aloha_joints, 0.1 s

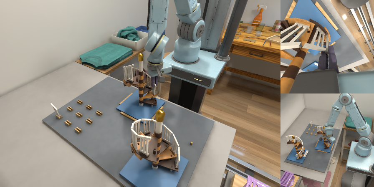R joints 14 30 15 135 -31 20 140, 415 -9 131, 0 0 -100, -86 51 0, 3. Torso joints 579. Base. Camera 939 285 566, -63 -45 -64, -57 82 -1
[0.237, 0.525, 0.257, 2.362, -0.539, 0.343, 2.436, 0.05, 0.579, 0.000, 0.000, 0.000]

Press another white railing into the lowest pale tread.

[0.241, 0.517, 0.263, 2.362, -0.535, 0.353, 2.428, 0.00, 0.579, 0.000, 0.000, 0.000]
